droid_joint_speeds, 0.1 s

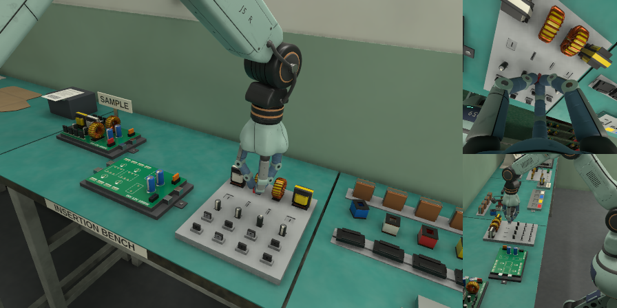R joints 19 27 92 4 51 70, 486 -171 70, 0 -1 -100, -2 -100 1, 2, tips 0 -13 146, 6 4 145, -6 4 146. Torso joints 204. Base. Camera -18 -348 432, 79 38 -48, 47 -88 6

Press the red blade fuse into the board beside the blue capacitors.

[-0.39, -0.37, 0.63, -0.09, -0.26, 0.40, 1.00, 0.000, 0.000, 0.000, 0.000, 0.000, 0.000, 0.000, 0.000, 0.000, 0.000, 0.000, 0.000, 0.00]
